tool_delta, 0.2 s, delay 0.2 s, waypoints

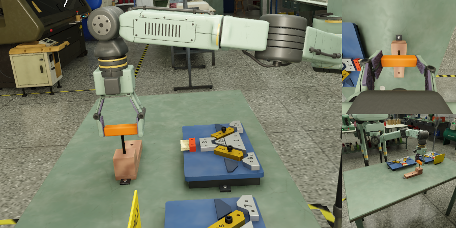R -140 323 799, 0 100 -1, -100 0 2, 79. Base. Camera 446, -2 34 94, 100 7 0

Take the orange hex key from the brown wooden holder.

R500499462500500499489 B500500500
